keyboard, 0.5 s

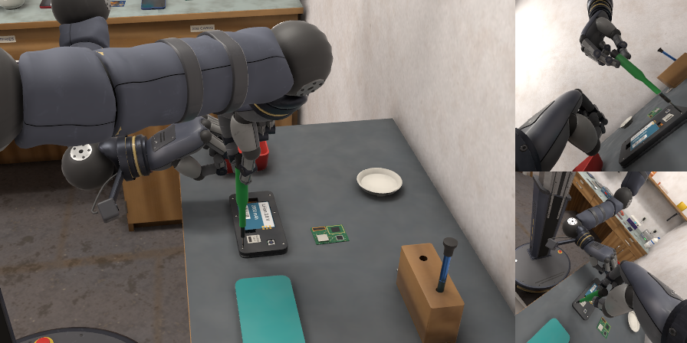R -23 468 708, 0 100 3, -44 -3 90, 2, tips 16 34 124, 16 58 125, 6 45 63, -10 43 56, -22 42 51. L -25 534 823, 85 49 19, -51 86 6, 0, tips 21 -44 80, 18 -48 125, 6 -43 74, -10 -40 67, -22 -39 60. Base. Camera 1489, 0 56 83, 100 1 0

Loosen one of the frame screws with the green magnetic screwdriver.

R> a1 r4 w2 x2
